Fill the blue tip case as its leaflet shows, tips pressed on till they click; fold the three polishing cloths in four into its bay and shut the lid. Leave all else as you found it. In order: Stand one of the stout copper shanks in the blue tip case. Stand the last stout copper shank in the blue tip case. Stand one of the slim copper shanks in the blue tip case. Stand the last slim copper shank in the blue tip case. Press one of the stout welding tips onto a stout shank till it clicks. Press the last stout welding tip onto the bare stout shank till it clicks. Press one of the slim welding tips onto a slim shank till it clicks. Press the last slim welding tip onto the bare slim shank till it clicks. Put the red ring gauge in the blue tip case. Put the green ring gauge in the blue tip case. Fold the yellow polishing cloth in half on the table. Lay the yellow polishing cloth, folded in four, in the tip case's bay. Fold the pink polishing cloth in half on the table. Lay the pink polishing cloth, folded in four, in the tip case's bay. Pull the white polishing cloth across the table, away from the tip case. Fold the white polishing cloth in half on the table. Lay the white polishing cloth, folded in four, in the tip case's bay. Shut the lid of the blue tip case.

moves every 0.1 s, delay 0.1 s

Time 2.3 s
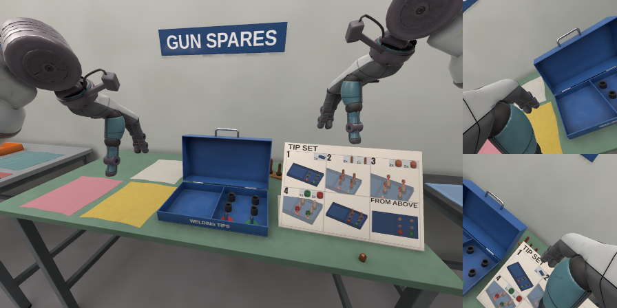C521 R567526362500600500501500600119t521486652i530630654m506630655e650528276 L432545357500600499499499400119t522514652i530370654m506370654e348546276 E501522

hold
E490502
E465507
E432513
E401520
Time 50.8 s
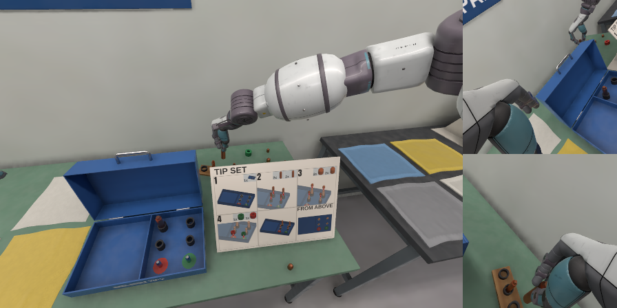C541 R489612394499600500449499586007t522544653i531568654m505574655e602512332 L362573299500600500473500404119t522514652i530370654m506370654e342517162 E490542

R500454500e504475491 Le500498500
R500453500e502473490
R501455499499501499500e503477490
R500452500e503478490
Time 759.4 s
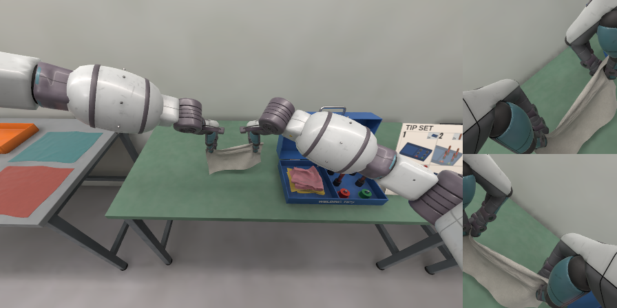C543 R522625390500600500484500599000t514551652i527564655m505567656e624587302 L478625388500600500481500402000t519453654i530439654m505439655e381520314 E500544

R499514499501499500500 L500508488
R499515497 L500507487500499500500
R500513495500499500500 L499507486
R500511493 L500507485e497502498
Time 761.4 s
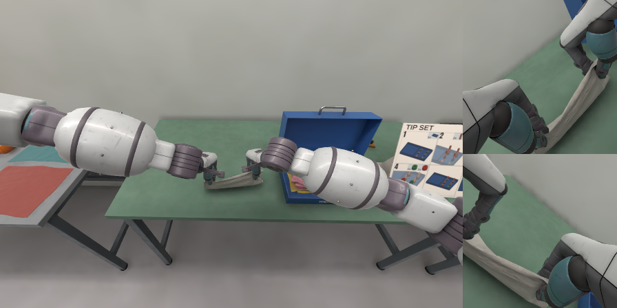C543 R522642367500600500478500598000t514551652i527564655m505567656e632594289 L478641359500600500485500401000t519453654i530439654m505439655e374532311 E500544

R500509486 L499510487499499500500e500506500
R500508487 L500511487e499508500
R500510486 L500513487e498510500
R500509487 L500511489e499509500
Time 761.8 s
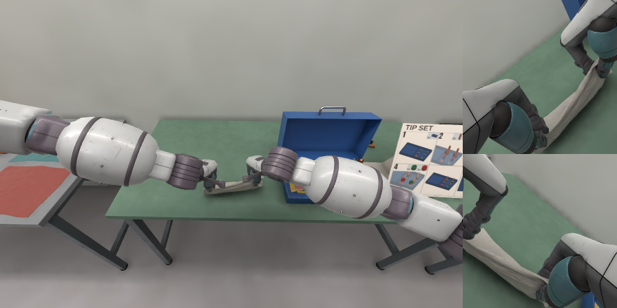C543 R522646361500600500477500597000t514551652i527564655m505567656e634596286 L478646353500600499486499401000t519453654i530439654m505439655e374535311 E500544

R500510488 L500512489500499500500e499511500
R500510488 L500512489e496519497
R500510489 L500511489e494521495
R500508490 L500509491e494519495
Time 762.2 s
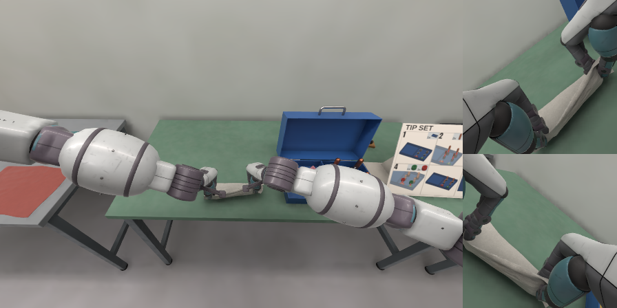C543 R522651355500600500477500597000t514551652i527564655m505567656e635598283 L478651348500600499487499401000t519453654i530439654m505439655e372543310 E500544

R500505494 L500506494e497511497
R501505496 L499505496500499500500e499506499
L500501499e500501500
Le500501500
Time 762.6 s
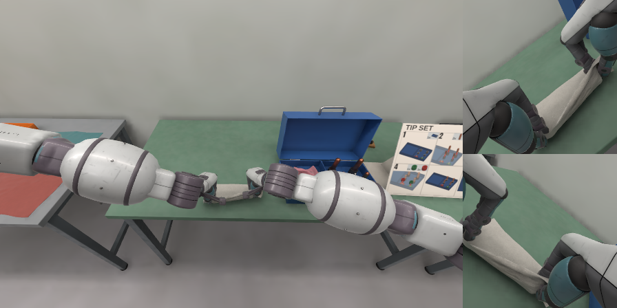C543 R522653353500600500477500597000t514551652i527564655m505567656e636599282 L478653346500600500487500401000t519453654i530439654m505439655e372546309 E500544

R500500500
hold
L500501500
hold
hold
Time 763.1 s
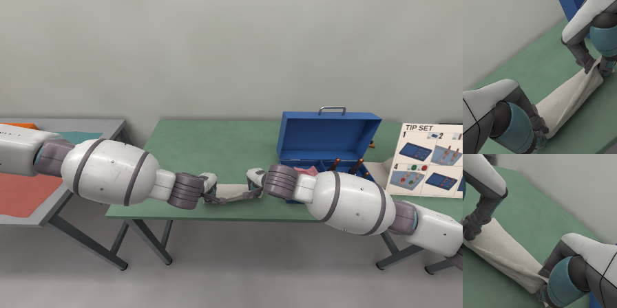C543 R522653352500600500477500597000t514551652i527564655m505567656e636599281 L478654345500600499488500401000t519453654i530439654m505439655e372547309 E500544

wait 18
Ri502481492
hold
Rt509524491
Ri495486494
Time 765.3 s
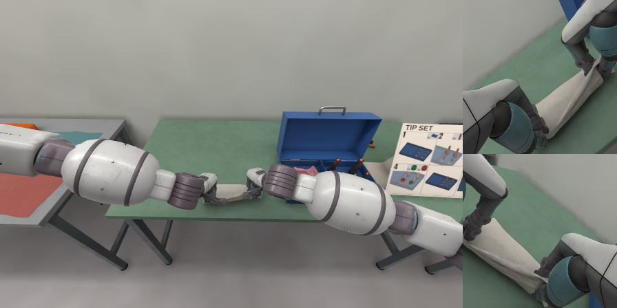C543 R522653352500600500477500597000t516552653i535558653m505566656e636599281 L478654345500600499488500401000t519453654i530439654m505439655e372547309 E500544

hold
hold
Ri496487494
hold
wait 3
